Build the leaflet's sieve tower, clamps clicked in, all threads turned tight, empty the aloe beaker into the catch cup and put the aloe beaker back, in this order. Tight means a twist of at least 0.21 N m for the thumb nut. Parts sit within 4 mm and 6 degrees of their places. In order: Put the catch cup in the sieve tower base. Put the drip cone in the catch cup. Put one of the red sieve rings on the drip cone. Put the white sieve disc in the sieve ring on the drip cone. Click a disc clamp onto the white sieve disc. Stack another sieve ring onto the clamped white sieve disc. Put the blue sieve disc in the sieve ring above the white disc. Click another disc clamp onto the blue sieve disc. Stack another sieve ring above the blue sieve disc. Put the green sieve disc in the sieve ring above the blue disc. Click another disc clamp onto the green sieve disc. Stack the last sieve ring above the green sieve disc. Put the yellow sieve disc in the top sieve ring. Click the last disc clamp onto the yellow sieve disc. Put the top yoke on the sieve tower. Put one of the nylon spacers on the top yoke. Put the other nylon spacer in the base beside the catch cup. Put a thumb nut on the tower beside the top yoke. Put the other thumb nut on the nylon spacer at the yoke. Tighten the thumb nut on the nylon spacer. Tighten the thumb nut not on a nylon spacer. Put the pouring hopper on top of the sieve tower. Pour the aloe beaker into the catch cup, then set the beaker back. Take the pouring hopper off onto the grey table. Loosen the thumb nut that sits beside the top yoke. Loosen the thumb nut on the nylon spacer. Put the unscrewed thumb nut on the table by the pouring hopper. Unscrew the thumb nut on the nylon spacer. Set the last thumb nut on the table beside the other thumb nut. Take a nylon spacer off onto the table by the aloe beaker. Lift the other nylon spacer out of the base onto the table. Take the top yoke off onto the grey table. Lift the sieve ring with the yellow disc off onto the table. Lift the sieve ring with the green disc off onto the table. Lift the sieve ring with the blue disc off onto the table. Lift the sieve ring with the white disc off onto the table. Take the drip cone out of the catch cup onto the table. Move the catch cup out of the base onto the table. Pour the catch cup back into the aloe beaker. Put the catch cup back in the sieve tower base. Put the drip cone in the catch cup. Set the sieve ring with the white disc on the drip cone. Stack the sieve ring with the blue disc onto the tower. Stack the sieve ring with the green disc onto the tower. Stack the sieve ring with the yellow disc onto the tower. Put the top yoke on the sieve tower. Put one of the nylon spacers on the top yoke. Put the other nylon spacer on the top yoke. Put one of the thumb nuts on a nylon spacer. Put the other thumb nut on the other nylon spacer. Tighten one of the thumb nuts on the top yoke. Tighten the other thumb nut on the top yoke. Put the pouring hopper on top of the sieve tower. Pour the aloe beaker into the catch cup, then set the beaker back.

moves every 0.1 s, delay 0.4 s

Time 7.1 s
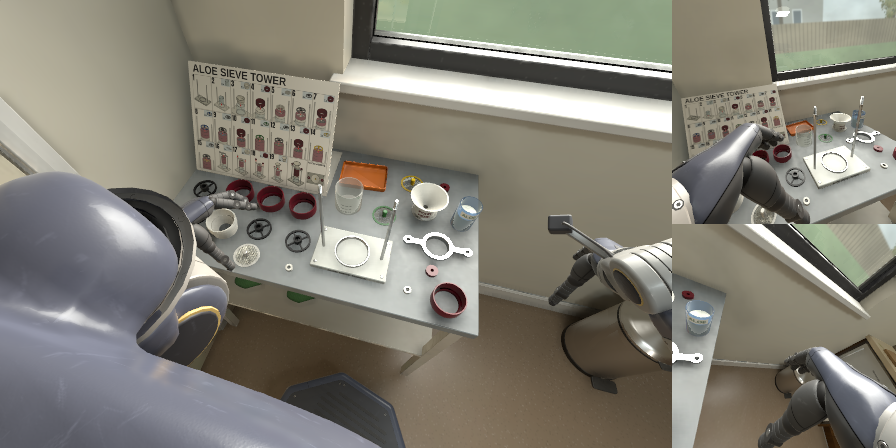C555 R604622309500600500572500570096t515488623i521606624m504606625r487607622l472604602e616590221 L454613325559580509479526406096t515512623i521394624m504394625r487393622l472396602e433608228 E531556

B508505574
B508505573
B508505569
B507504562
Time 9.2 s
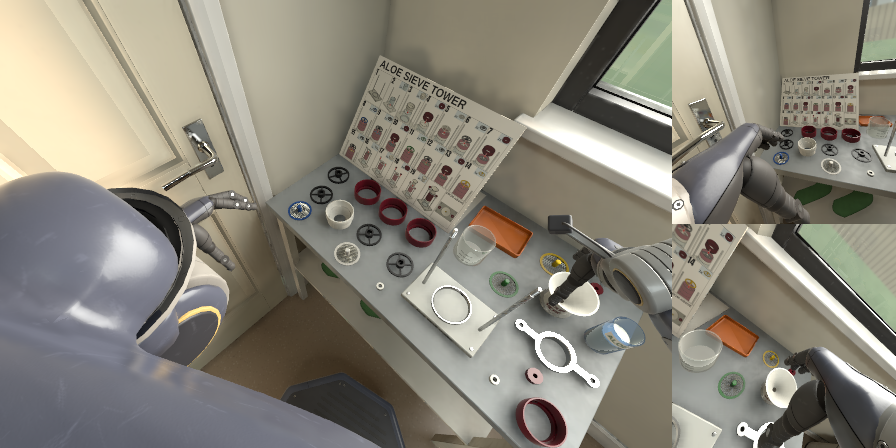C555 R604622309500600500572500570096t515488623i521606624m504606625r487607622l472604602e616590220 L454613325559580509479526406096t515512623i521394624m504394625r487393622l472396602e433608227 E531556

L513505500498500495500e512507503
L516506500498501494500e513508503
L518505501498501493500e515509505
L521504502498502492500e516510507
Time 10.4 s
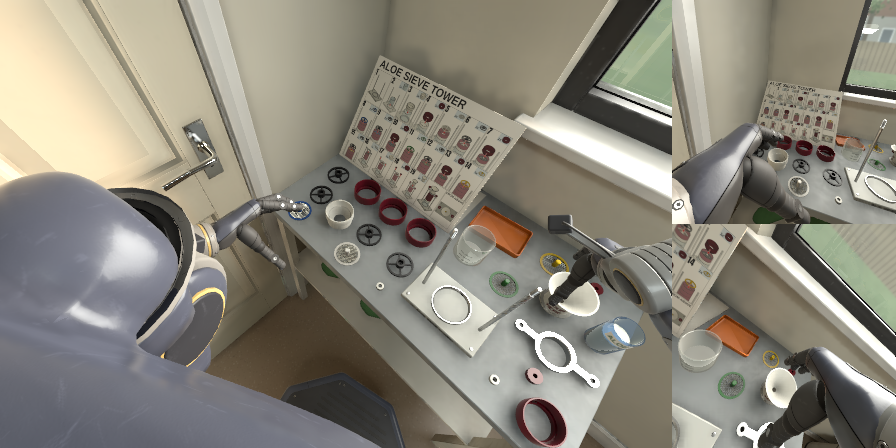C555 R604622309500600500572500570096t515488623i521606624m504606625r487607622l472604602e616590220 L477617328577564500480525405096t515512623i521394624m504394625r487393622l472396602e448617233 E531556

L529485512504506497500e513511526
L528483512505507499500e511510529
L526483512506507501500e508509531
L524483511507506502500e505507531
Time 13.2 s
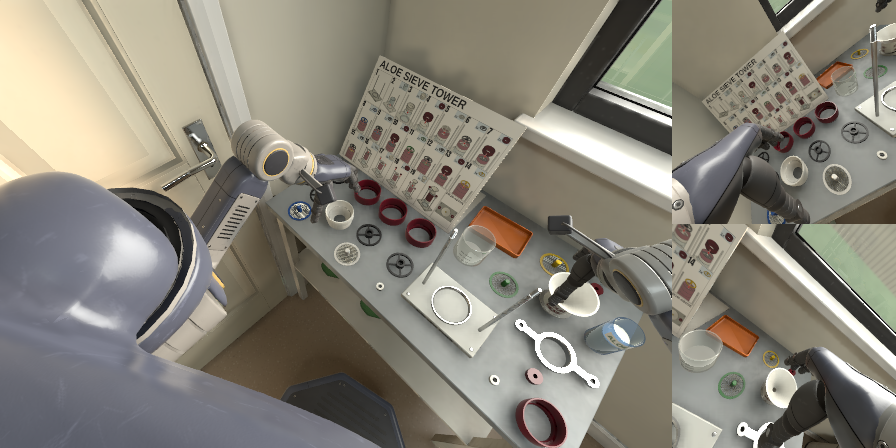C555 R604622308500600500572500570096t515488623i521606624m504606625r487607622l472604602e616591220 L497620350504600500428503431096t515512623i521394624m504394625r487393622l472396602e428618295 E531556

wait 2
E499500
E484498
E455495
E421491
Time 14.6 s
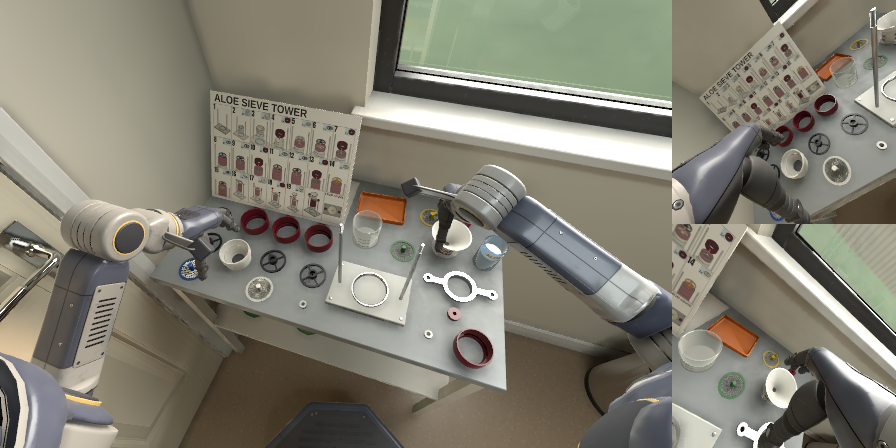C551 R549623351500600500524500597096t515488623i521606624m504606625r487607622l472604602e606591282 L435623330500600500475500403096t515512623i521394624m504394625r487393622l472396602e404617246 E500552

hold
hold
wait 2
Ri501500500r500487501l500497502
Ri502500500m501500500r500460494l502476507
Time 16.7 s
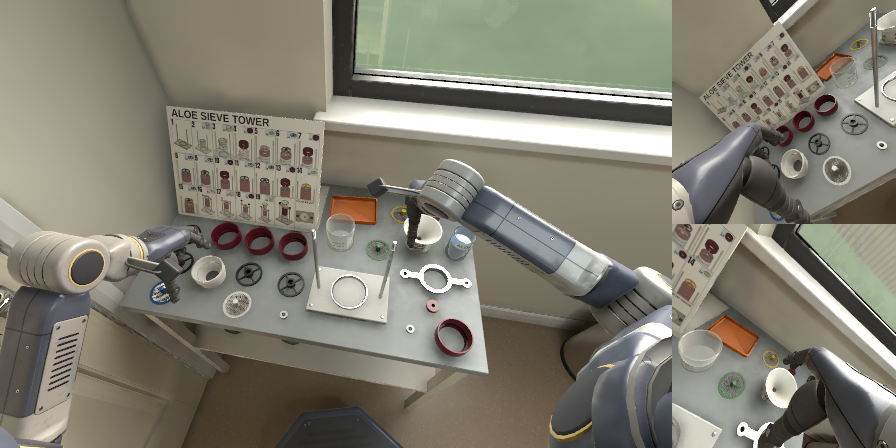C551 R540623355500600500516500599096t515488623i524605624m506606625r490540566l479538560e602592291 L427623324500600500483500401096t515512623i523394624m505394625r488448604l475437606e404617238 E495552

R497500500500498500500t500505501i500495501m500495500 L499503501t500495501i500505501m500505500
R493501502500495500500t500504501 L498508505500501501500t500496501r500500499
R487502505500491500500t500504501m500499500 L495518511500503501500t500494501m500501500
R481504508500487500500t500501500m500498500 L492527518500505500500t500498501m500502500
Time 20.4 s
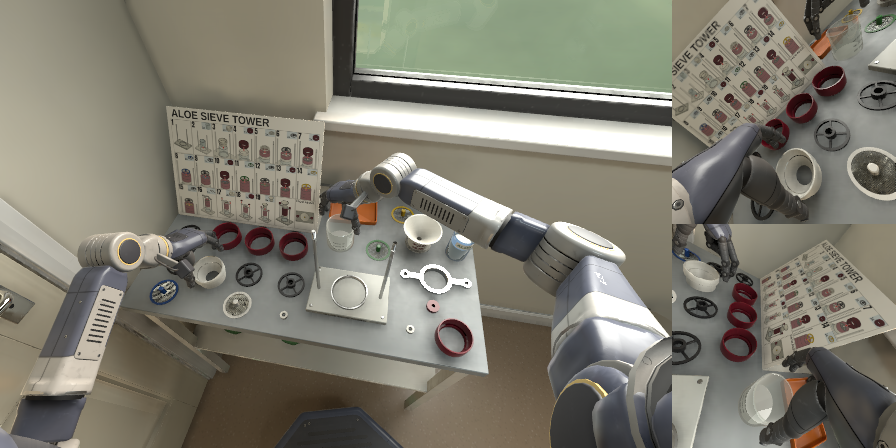C551 R501644372500600500423500563092t515493624i524600625m506601625r490540566l479539560e583589308 L419651343499600500467500406092t515506625i524400625m506400625r490460566l478461559e404617244 E495552

hold
hold
hold
R501499499t500509500i500492500m500492500
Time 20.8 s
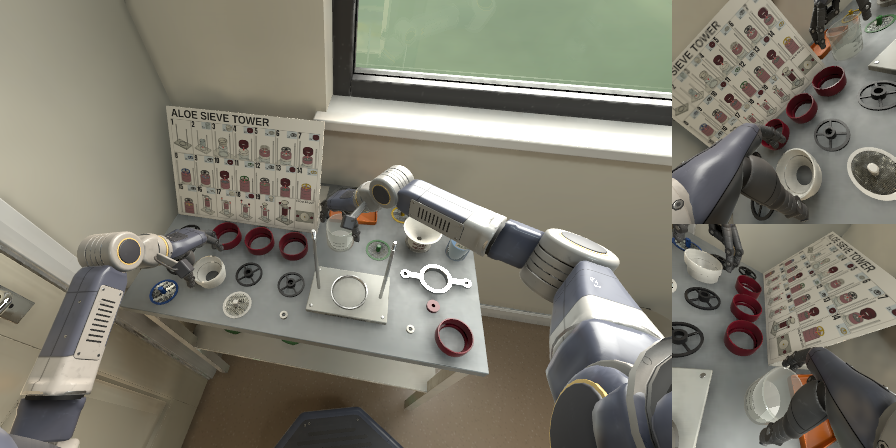C551 R501651371500600500423500563092t515493624i524600625m506600625r490540566l479539560e583592307 L419651343499600500467500406092t515506625i524400625m506400625r490460566l478461559e404617244 E495552

R501500499t500512500i500488500m500488500
Rt500507500i500495500m500498500
Rt500506500i500498500m500497500r500500499l500500499
Rt500509501i500496501m500496500r500500497l500500497
Rt500513500i499493500m500491499l501500497
R500497499r500500497
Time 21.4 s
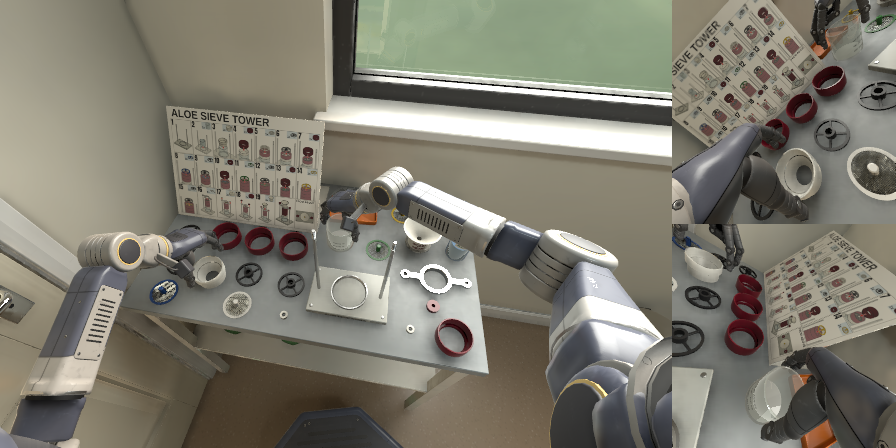C551 R501651371500600500423500563078t515501624i524593626m506594625r490540566l479539560e582592307 L419651343499600500467500406092t515506625i524400625m506400625r490460566l478461559e404617244 E495552

R500494499500501500500r500500497l501501497
R501486498501504500500m500495500
R501478496501507500500r500500497
R502473492500509500500r500501497l500500498
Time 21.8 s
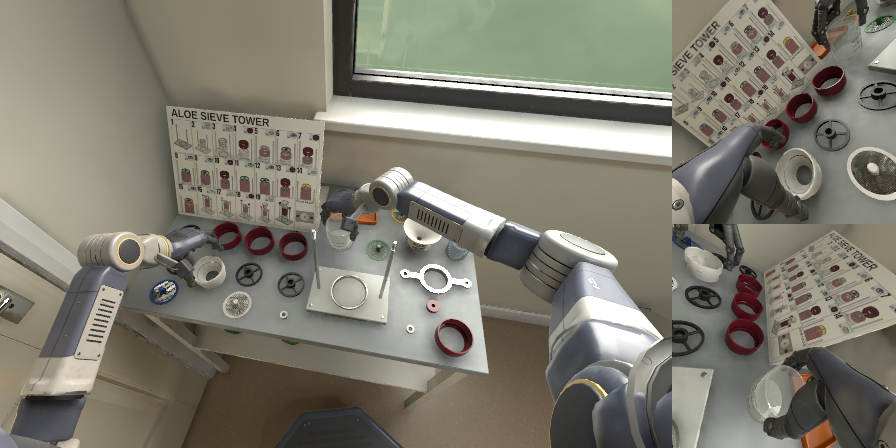C551 R501651371500600500423500563071t515505625i524591626m506591625r490540564l479539558e582592307 L419651343499600500467500406092t515506625i524400625m506400625r490460566l478461559e404617244 E495552

R503471487500511500500e509491500
R503472482500513500500r500501497l500500498e509493498
R503475478499514500500e508496497
R503479473500514500500e506500496
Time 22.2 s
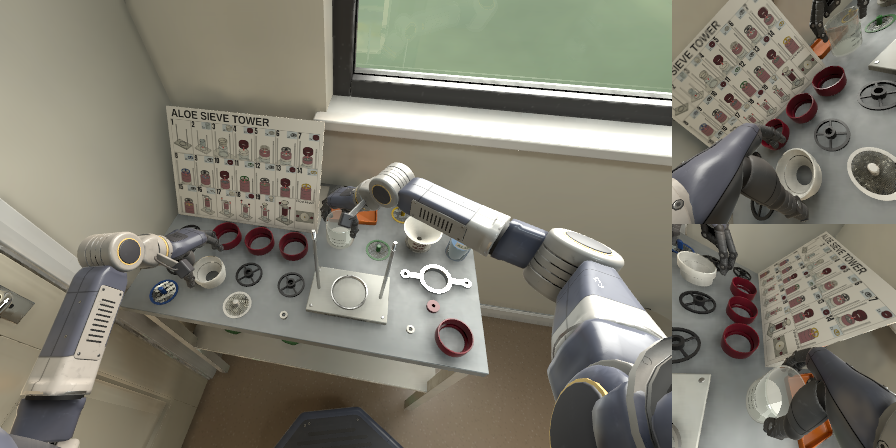C551 R501646370500600501426500568070t515505624i524590625m506591625r490540561l479540555e584591307 L419651343499600500467500406092t515506625i524400625m506400625r490460566l478461559e404617244 E495552

R502484469500514500500r500501499l500501499e504504495
R500493465499515500500e500508495
R498501463499516500500
R499509461500516500500r499501499l500501499
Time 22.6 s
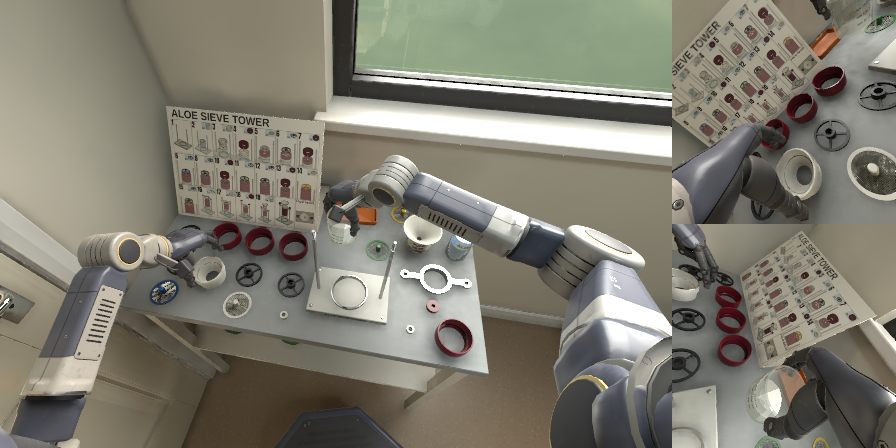C551 R502635363500600500440500580070t515505624i524590625m506591625r490541557l479540553e588588306 L419651343499600500467500406092t515506625i524400625m506400625r490460566l478461559e404617244 E495552

R502516461500517500500
R507521465499517500500e495521486
R510522470499515500500e497518485
R508517479500511499500e498514488
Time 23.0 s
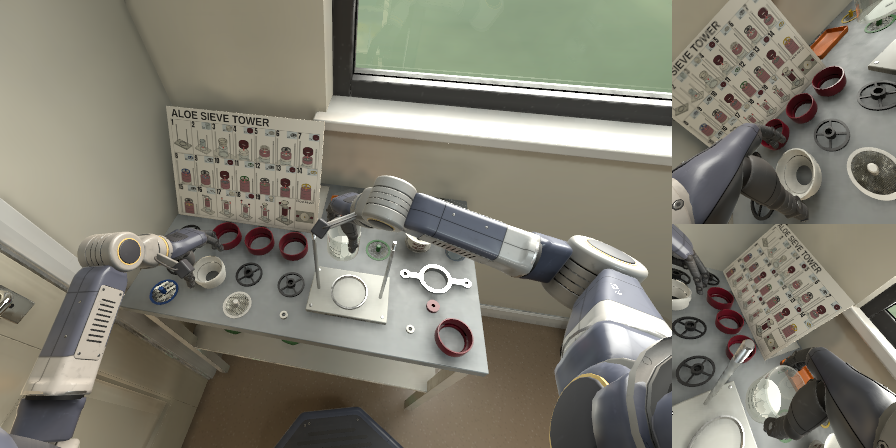C551 R502631349500600501460499592070t515505624i523590625m506591625r490542557l478541552e589592303 L419651343499600500467500406092t515506625i524400625m506400625r490460566l478461559e404617244 E495552

R506511487500508499500e498509493
R503506493
hold
hold
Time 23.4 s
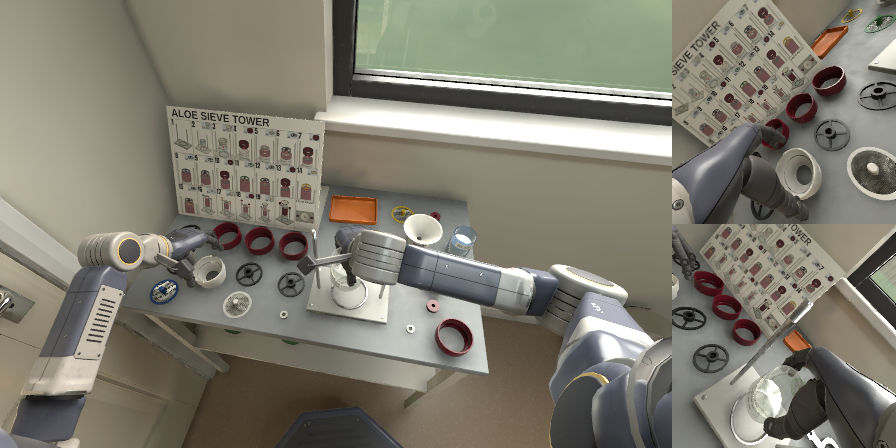C551 R505639334499600500484499599070t515505624i523590625m506591625r490543556l478542551e587601296 L419651343499600500467500406092t515506625i524400625m506400625r490460566l478461559e404617244 E495552

hold
hold
R499504499500500501500 L500506499
R497508498500500502500 L500512499500501499500
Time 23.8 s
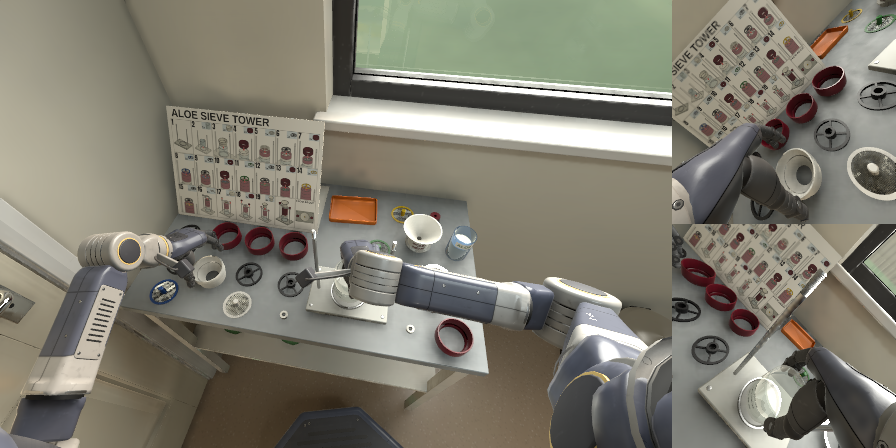C551 R506642331500600501491499600070t515505624i523590625m506591625r490543556l478542551e586604294 L419651343499600500467500406092t515506625i524400625m506400625r490460566l478461559e404617244 E495552

R497511498 L501514499
R499511499 L501512499
R501509500 L501507499
R501506499
hold
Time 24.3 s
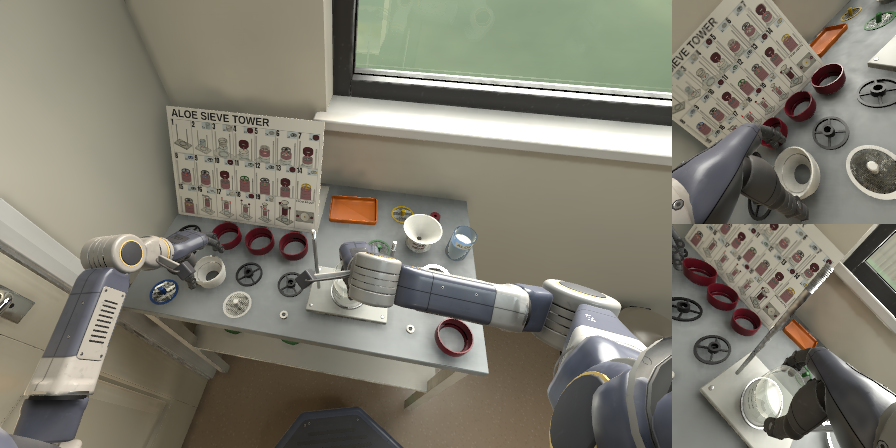C551 R505644331499600500491500600070t515505624i523590625m506591625r490543556l478542551e586605293 L419654343500600500466500406092t515506625i524400625m506400625r490460566l478461559e404618244 E495552

hold
Rt503511500
hold
R499503498 L499499500
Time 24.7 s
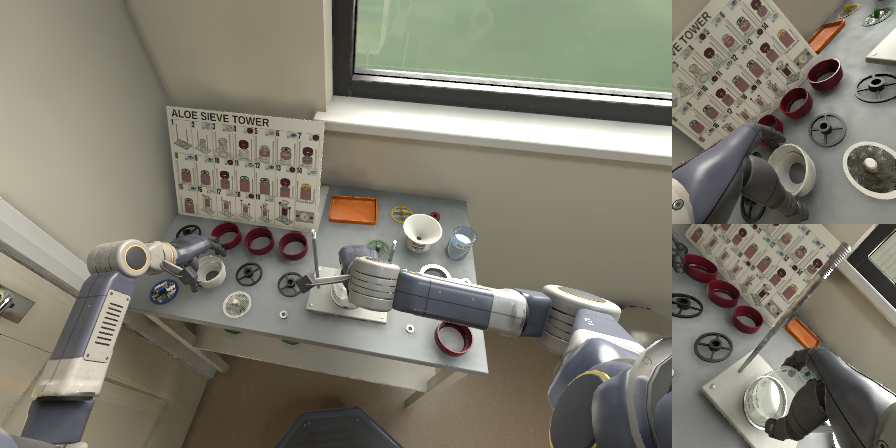C551 R505647331499600501491499600070t513505624i523590625m505591625r490543556l478542551e586606292 L419657343500600500466500406092t515506625i524400625m506400625r490460566l478461559e406619244 E495552

Rt504512501
hold
hold
R499498499500500497500
R499493499500500495500
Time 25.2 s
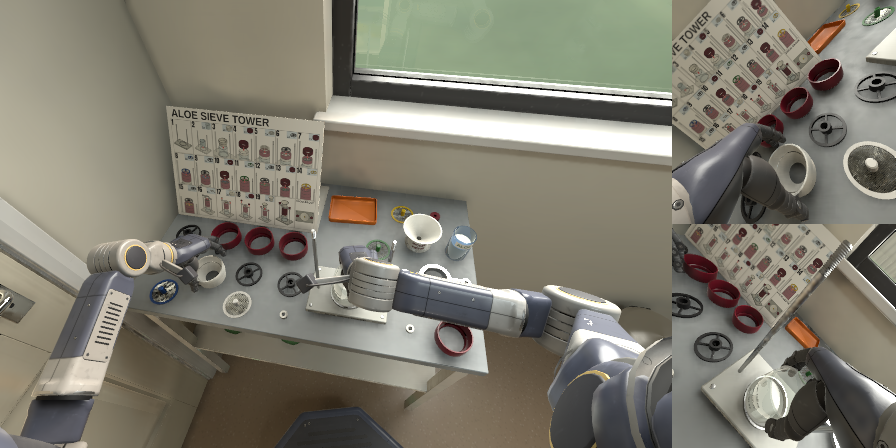C551 R505648331499600501491499600070t513505624i523590625m505591625r490543556l478542551e586606292 L419657344500600500466500406092t515506625i524400625m506400625r490460566l478461559e406618244 E495552

R499493498501500493500
R499495498501500492500
R499497499501500494500
R500499499
Rt499511500
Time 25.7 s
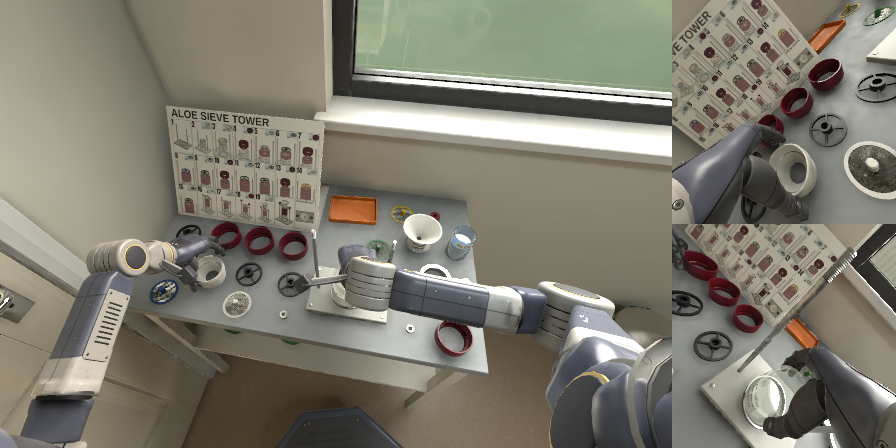C551 R505646331502600501491499600070t516505625i524590625m505591625r490543556l478542551e584605294 L419657343500600500466500406092t515506625i524400625m506400625r490460566l478461559e406618244 E495552

hold
hold
R502500499
R503502499e503497500
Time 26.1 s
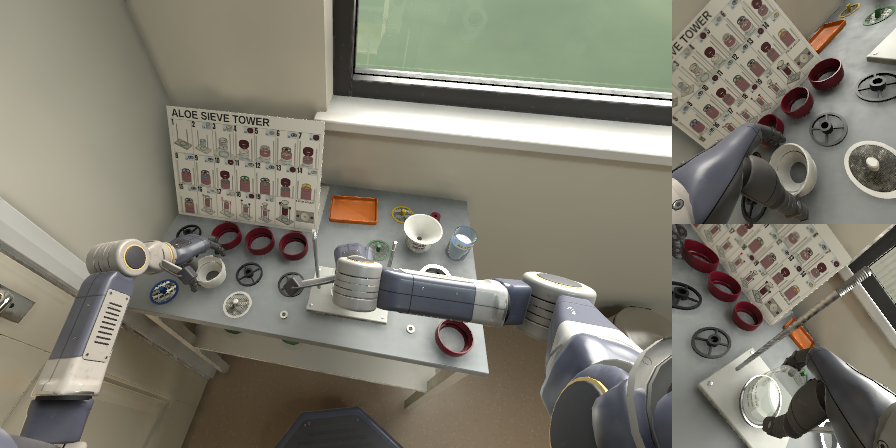C551 R505645331511599502491499600070t517505625i524590625m505591625r490543556l478542551e581605297 L419657343500600500466500406092t515506625i524400625m506400625r490460566l478461559e406618243 E495552

R502504499
R501505499
R500506499
R500505499
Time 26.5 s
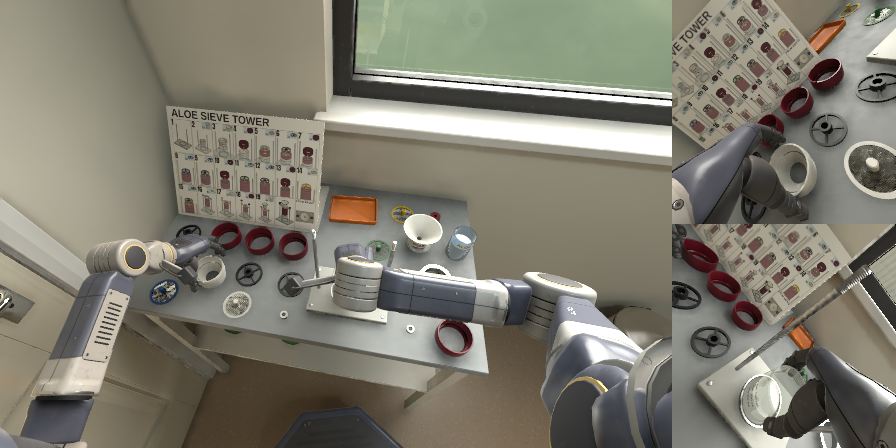C551 R506646331511599502491499600070t516505625i524590625m505591625r490543556l478542551e581605297 L419657343500600500466500406092t515506625i524400625m506400625r490460566l478461559e406618243 E495552

hold
R501501499
hold
Rt499510500
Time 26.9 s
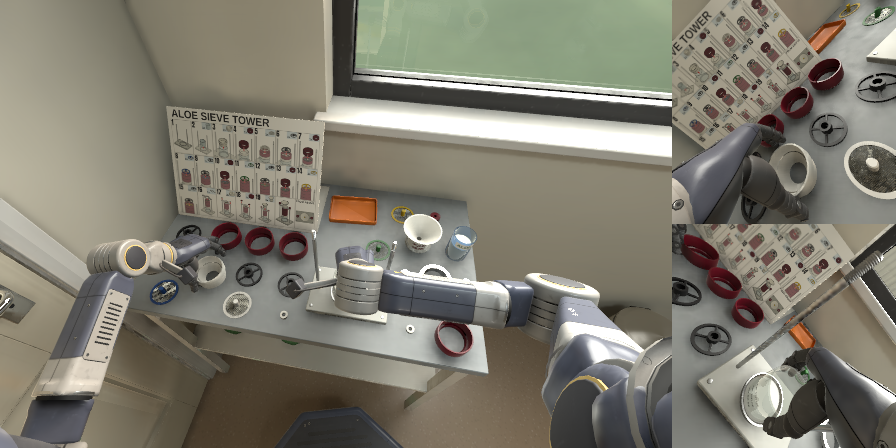C551 R506648331511599502491499600070t516505625i524590625m505591625r490543556l478542551e582605297 L419658343500600500466500406092t515506625i524400625m506400625r490460566l478461559e406618243 E495552

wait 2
R501500499t500505500i500497500m501497500 Lt500493500i500508500m500508500
R501499499t501500500i500501500m500499500 L501500499t500490500i500512500m500512500
R501498499t500499500i500502500m500502500 Lt500490499i500511500m500511500
R500494499t500498500i500503500m500503500 L500500499t500493499i500504500m501505500
R500482499t500497500i500504500m500504500 Lt500501500m501500500
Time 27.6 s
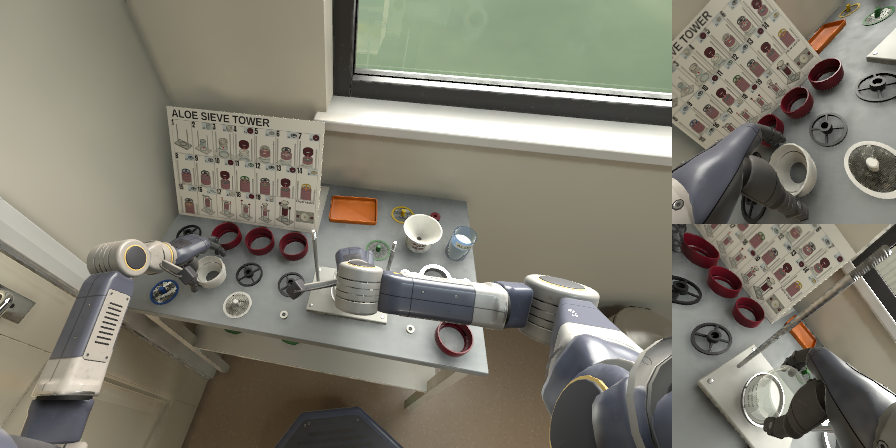C551 R506649331511599502491499600070t515505625i524590625m505591625r490543556l478542551e582605297 L419658343500600500466500406092t515506625i524400625m506400625r490460566l478461559e406618243 E495552

R501470500500501500500t500492500i500508500m500508500r500499502l500499501 Lt500497501i500502500m500502500r500500499
R504459501500505501500t500491500r501497503l501497503e493490514 L501497499t500493501i499505500m500504500r500500497l501500498
R507452503501511501500t499493500r500498506l501498505e489488518 L502494500t500489500i499506500m500506499
R512451506501514501500m501501500r500499504l501499503e488488517 L505487501r500500497l501500497e494496504
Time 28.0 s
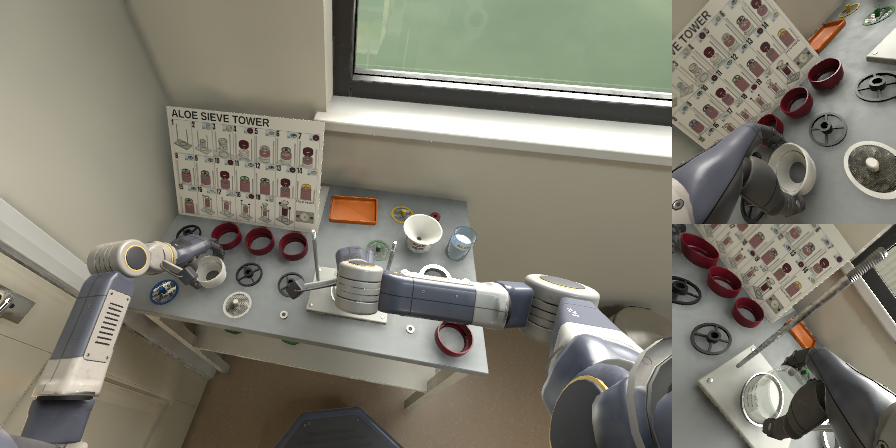C551 R506648331511599502491499600074t516503625i524593625m506593625r490543556l478542551e581605297 L419658343500600500466500406072t515497624i524410625m506411625r490460566l478461559e406618243 E495552

R516456508500515501500r500500503l500500502e491488514 L512480501t500489500i500507500m500506499r500500497e493495506
R521464507500514501500r500500502l500500502e503478515 L527476503t500488500r500500497l501500498e496496512
R526473503500513501500r500500502e519460518 L540473506500499500500r500500497l500500498e498497520
R535486495501514501500r500500502e532456510 L548473508t501488500r500500497l500500498e499496526
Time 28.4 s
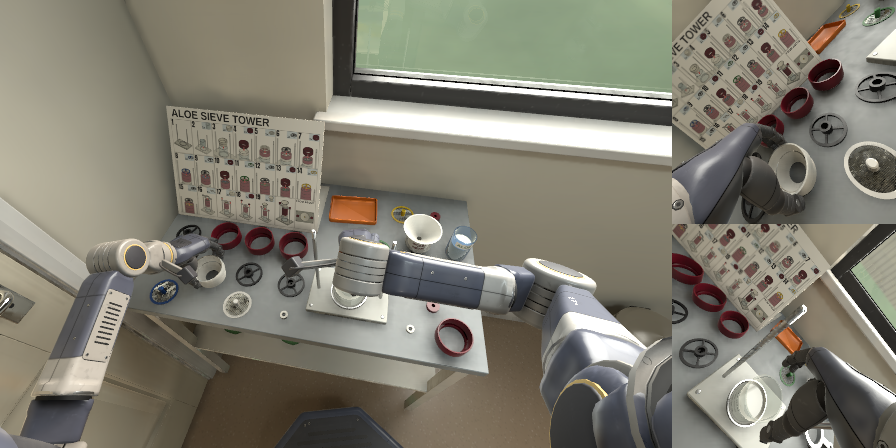C551 R507631332510600502499498600091t515494625i524600625m506600625r490540559l478539554e579601302 L419657343500600500466500406070t515497625i524411625m506412625r490460564l479460558e406618244 E495552

R542497487501515501500r500500502l501500502e538466496 L551474509e501494531
R544509480500516502500r500500502e537481484 L552476508r500499497l500499498e503492534
R542519476500517502500r500500502e534489479 L551476508500499500500e505491537
R538527475500518501500l500500501e530487480 L551477508e508489540
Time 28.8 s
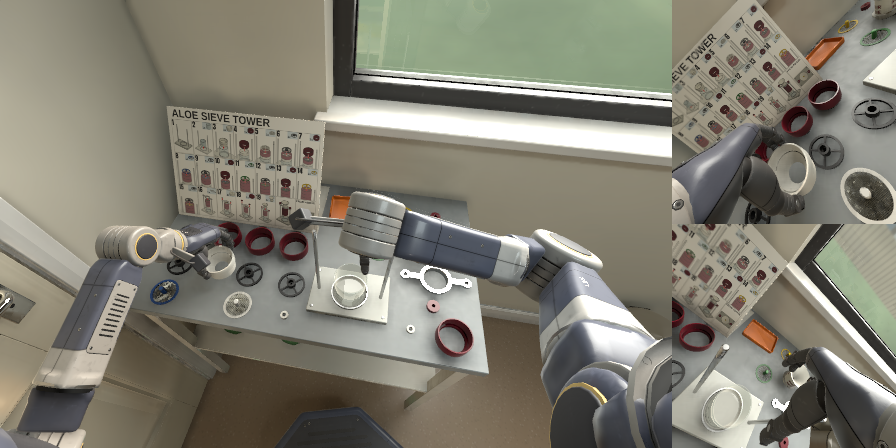C551 R516615335508600500520498598092t515493625i524601625m506600625r490540563l478539557e580590309 L430647345500600500467500406069t515496625i524412625m506412625r490460561l479460555e404617249 E495552

R534531475500518501500l500500501e525483484 L552478508r500499499l500499498e512487541
R531534475501517502500e519481488 L552480507501499499500e516486541
R529536475501518502500e516490487 L552480505
R528537475500518501500e513506482 L553481502r499499499
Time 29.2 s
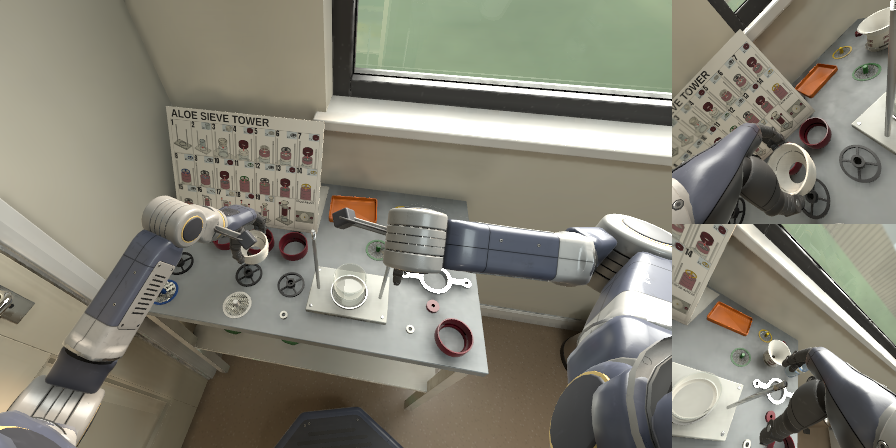C551 R534618327505600500543498590092t515494625i524601625m507600625r490540565l479539559e596580304 L452637350500600500468500405069t515496624i524412625m506412625r490460558l478460553e405613263 E495552

R527538475500517501500e513515476 L554482500
R526537476500517502500 L554487494500499500500
R523534478500516502500e512518470 L551492487
R517525483500512501500e508514476 L544501477
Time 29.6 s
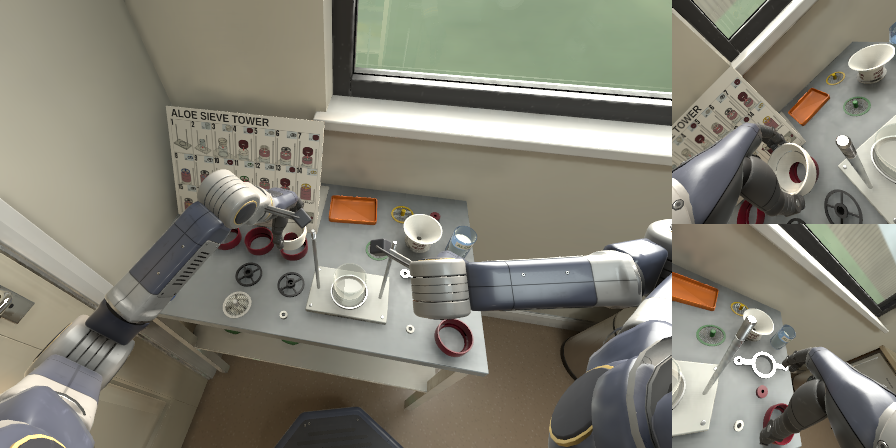C551 R548633317503600500565498576092t515494625i524601625m507600625r490540566l479539559e606574297 L474628353500600500469500405069t515496624i524412625m506412625r490459557l478459551e411607281 E495552

R511515489500507500500 L533510468
R504507494 L517518462
R500502498500501499500 L502523461
R499499499 L496519470500499500500e494516482
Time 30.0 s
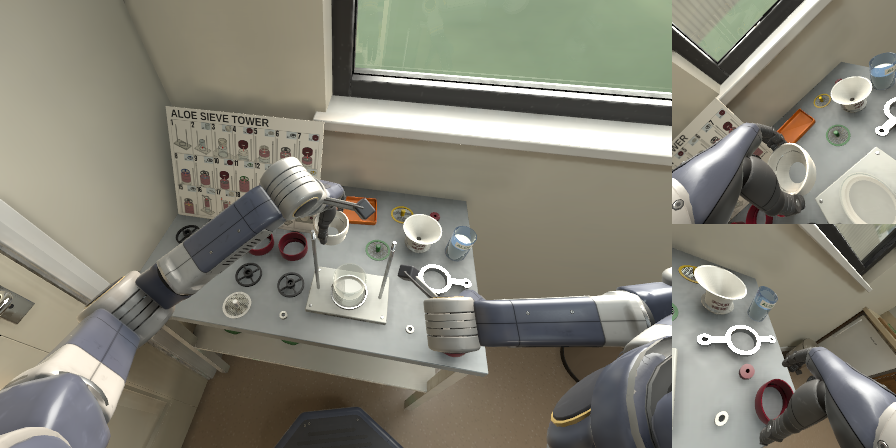C551 R559649307500600500582500557092t515494625i524601625m507600625r490540566l479539559e611581285 L498622351500600500470500405069t515496624i524412625m506412625r490458556l478458551e424602294 E495552

L496513480e495509488
L498507490
hold
hold
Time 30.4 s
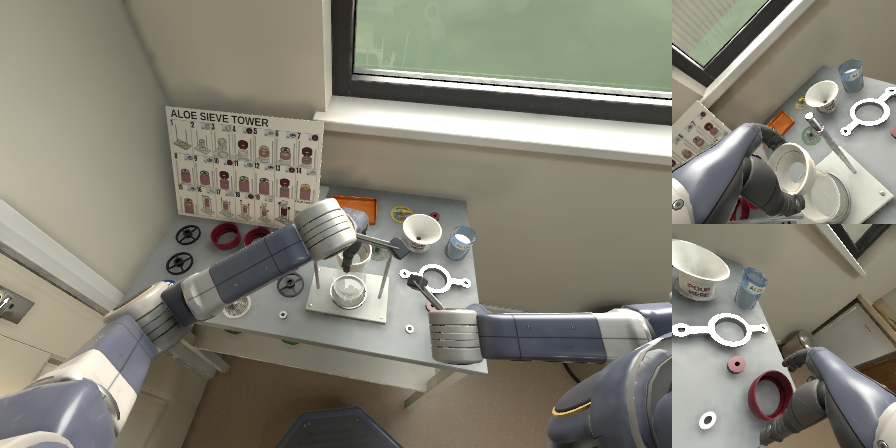C551 R562654304500600500586500551092t515494625i524601625m507600625r490540566l479539559e612583281 L507629337500600500470500405069t515496624i524412625m506412625r490458556l478458551e428608290 E495552

L499499499
hold
hold
hold
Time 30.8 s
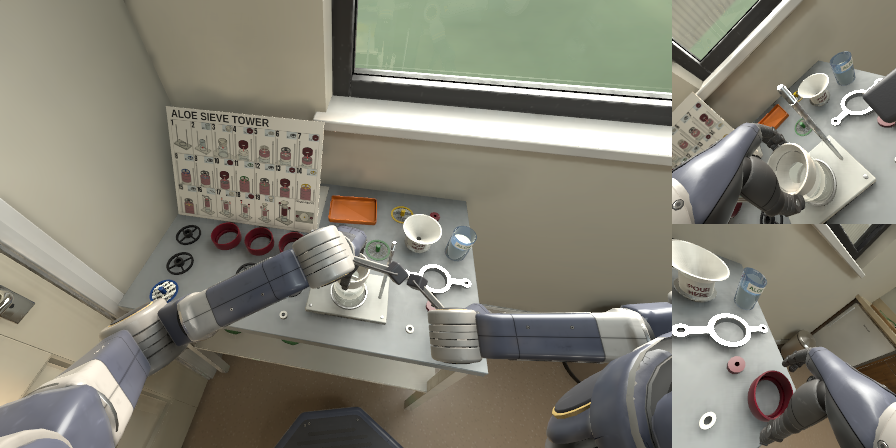C551 R562654304500600500586500551092t515494625i524601625m507600625r490540566l479539559e612583281 L506633331500600500471500404069t515496624i524412625m506412625r490458556l478458551e427611287 E495552

hold
R498499499
L498500498
hold
L499499499
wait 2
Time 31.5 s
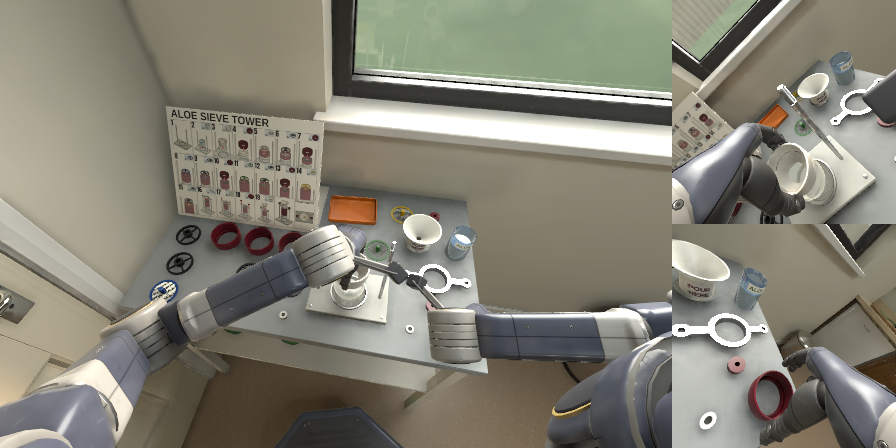C551 R562654304500600500586500551092t515494625i524601625m507600625r490540566l479539559e612583281 L506633331500600500471500404069t515496624i524412625m506412625r490458556l478458551e427611287 E495552

L498502498
L498505498500500499500
L498508498
L499511499
L499513499
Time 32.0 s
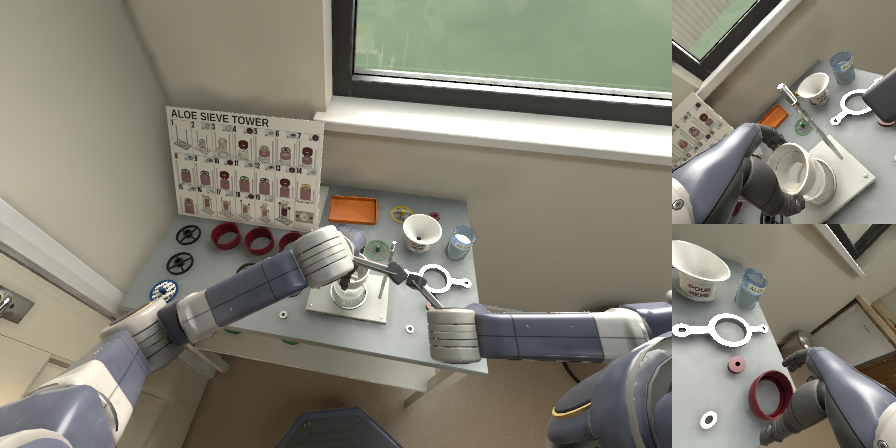C551 R562654304500600500586500551092t515494625i524601625m507600625r490540566l479539559e612583282 L506633331500600500471500404069t515496624i524412625m506412625r490458556l478459551e427611287 E495552

L499512499
L499510499
L499508499500500500500
L499504499
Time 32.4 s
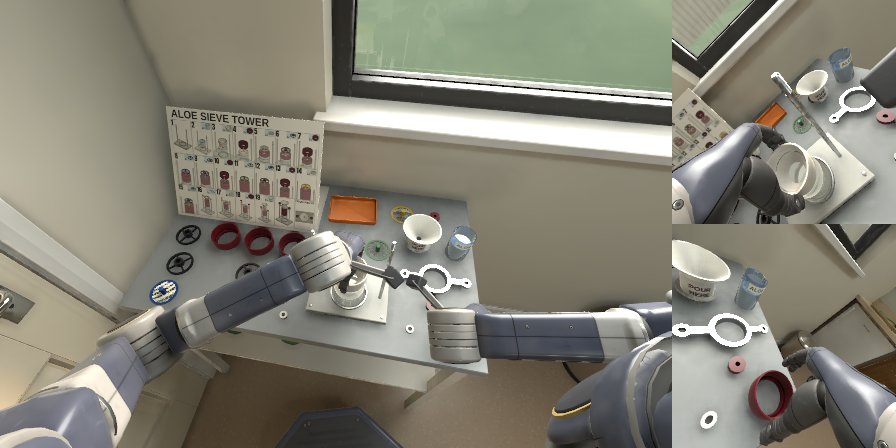C551 R562654304500600500586500551092t515494625i524601625m507600625r490540566l479539559e612583282 L505637331501600500471500404069t515496624i524412625m506412625r490458556l478459551e426613284 E495552

hold
hold
Lt501494500i499503500m500503500r500499500
Lt500499500i500500501m500501500r500500499
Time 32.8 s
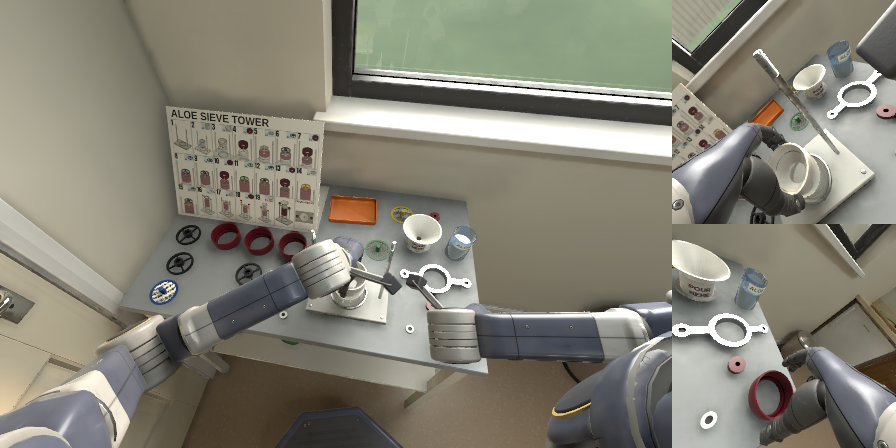C551 R562654304500600500586500551092t515494625i524601625m507600625r490540566l479539559e612583282 L505642331501600500471500404069t515496624i524412625m506412625r490458556l478459551e426614281 E495552

L500498499t500501500i500498500m500498500r500501500
L500494498t500503500i500497500m500497500r500501500
L499484498t500504500i500496499m500496500e500493510
L500475501t500508500i500492500m500491500r500500502l500501501
L504468508i500491500m500491500r500501503l501503503
L509466516m500493500r500501507l501502505
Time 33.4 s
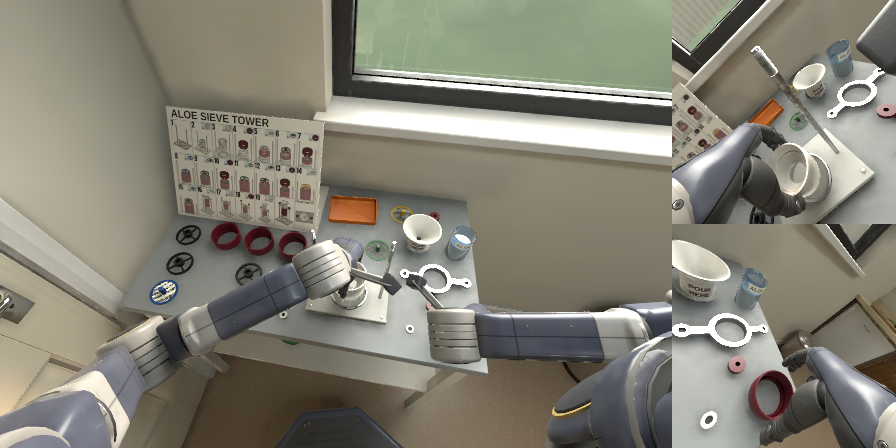C551 R562654304500600500586500551092t515494625i524601625m507600625r490540566l479539559e612583282 L505642331501600500471500404072t515498624i524410626m506411625r490458556l478459551e426614281 E495552

L509469523
L503474528
L490482532r500500502l500499503e497483514
L477490535r500500502l500500504e487488506
